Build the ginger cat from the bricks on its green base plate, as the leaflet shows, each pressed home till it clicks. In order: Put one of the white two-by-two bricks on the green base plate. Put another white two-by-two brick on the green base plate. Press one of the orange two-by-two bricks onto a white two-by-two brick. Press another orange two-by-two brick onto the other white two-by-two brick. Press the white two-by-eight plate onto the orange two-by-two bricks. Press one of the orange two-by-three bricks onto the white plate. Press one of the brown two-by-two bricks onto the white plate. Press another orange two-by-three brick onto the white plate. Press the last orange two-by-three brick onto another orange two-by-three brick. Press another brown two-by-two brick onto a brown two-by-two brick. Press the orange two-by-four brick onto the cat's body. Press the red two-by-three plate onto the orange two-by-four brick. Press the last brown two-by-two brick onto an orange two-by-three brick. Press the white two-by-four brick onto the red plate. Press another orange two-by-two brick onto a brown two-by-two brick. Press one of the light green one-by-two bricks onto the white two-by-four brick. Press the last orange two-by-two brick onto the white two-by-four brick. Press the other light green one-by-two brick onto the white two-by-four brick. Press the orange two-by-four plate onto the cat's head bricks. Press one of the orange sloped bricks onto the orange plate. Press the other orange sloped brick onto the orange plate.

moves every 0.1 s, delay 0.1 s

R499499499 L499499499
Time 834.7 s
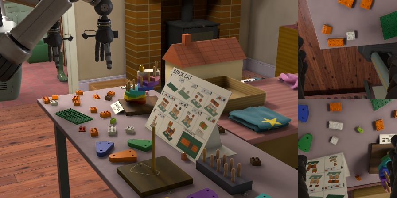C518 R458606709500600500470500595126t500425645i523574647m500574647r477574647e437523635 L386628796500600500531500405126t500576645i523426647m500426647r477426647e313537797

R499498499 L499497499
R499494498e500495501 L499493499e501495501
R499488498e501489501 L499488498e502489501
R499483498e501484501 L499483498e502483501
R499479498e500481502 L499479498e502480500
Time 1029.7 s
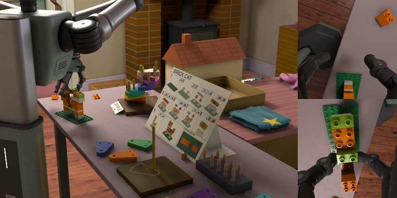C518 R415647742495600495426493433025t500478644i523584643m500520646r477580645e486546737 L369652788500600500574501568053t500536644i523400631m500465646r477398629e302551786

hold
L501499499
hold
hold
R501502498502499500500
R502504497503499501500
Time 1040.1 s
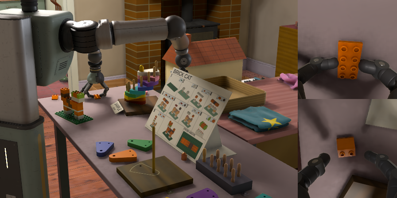C518 R542673748495600495427493432054t500463645i523603629m500535647r477600632e528566687 L432684820499600500595501530027t500525629i523400632m500480630r477402633e376576784

L499498499t500497499i500506505r500503502
L499496499i500506505
L499491499500499499500t500497499i500504503r500502501
L499485498501498499500m500504499
L498477495501497499500e491490506
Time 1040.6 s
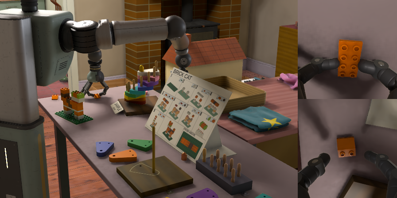C518 R542673748495600495427493432054t500463645i523603629m500535647r477600632e528566687 L432682820500600500595501531025t500524629i523407637m500481630r477409639e375574784

R498498499 L497471490500496500500
L496466484500495500500
L495463477500495500500
L494464470500495500500e487474503
L494466463500495500500e486474502
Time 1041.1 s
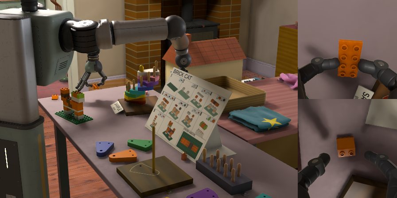C518 R542673748495600495427493432054t500463645i523603629m500535647r477600632e528566687 L431665811500600500592500539025t500524629i523410639m500481630r477411640e367564788

L493470459499495500500e488480501
L492474456499495501500
L493478454500495501500e493485499
L493480453500494500500e497483497
L492482452499494500500e501478494
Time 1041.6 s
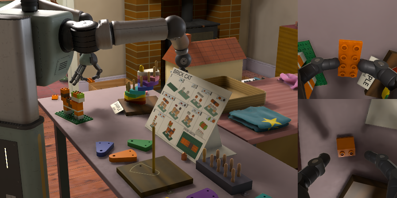C518 R542673748495600495427493432054t500463645i523603629m500535647r477600632e528566687 L428651788500600501588499548025t500524629i523410639m500481630r477411640e359552789

L492484451499495501500e503481494
L492486451500495501500e505489495
L492488450500495500500e507492495
L493490451499495500500e511485491
L492492451499494500500e515486489
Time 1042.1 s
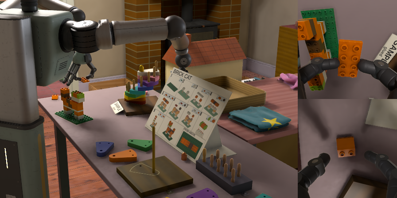C518 R542673748495600495427493432054t500463645i523603629m500535647r477600632e528566687 L425643761500600501583499556025t500524629i523410639m500481630r477411640e360543786

L492497455500494500500e516494491
L494501459500495500500
L495506468499495500500
L496510476499496500500
L497511485499497500500
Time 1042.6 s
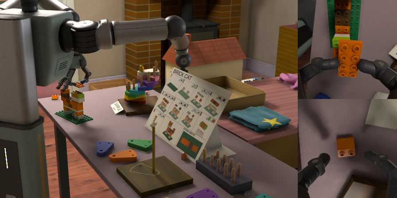C518 R542673748495600495427493432054t500463645i523603629m500535647r477600632e528566687 L422643741500600500577499564025t500524629i523410639m500481630r477411640e369540782

L497509492500498500500
L498506496500498500500
L499503498
L499501500
Lt500497499m500505498r500496497
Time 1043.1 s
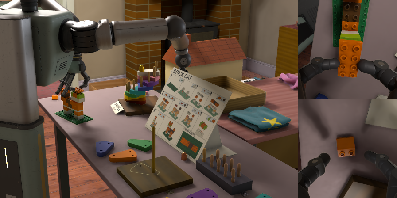C518 R542673748495600495427493432054t500463645i523603629m500535647r477600632e528566687 L421647736500600500574500567025t500524629i523410639m500481630r477411640e372544781

hold
L499499499
hold
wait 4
L499501499
L499502499499499499500
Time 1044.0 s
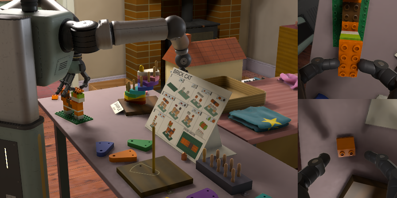C518 R542673748495600495427493432054t500463645i523603629m500535647r477600632e528566687 L421647736500600500574500567025t500524629i523410639m500482630r477411640e372544781

L499502499
L499502500
L499502499
L499501499
hold
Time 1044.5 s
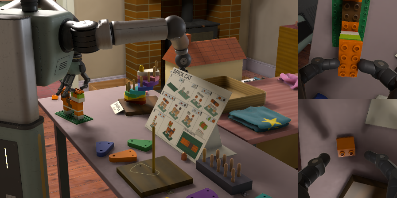C518 R542673748495600495427493432054t500463645i523603629m500535647r477600632e528566687 L422649736501600499573500568025t500524629i523410639m500482630r477411640e372545782

hold
hold
L498499499
L498500499
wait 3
Lt500498499i500498499m500502499r500498499
Lt500500501i500499500m500501500r500499500
Lt500501500m500499500
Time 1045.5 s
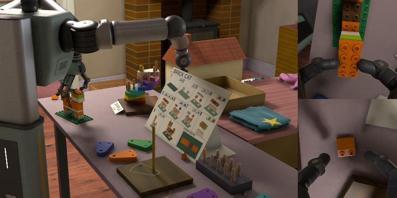C518 R542673748495600495427493432054t500463645i523603629m500535647r477600632e528566687 L421649736501600499573500568025t500524629i523409639m500482630r477411640e372545782

hold
L499497500t500502500m500498500
L499495500t500503500i500497498m500496500r500497498
L499494499i500494495m500495500r500493495
L499494499t500501500i500495496r500491493
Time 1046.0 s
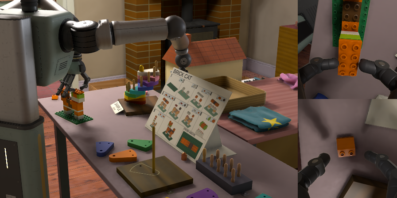C518 R542673748495600495427493432054t500463645i523603629m500535647r477600632e528566687 L422648736501600499573500568028t500526629i523410639m500480630r477411640e372545782

Li500496497r500494496
Lt500499500i500489491r500496497
Lr500496497
Li500493494r500495495
Lt500497500i500496497m500502500r500494495
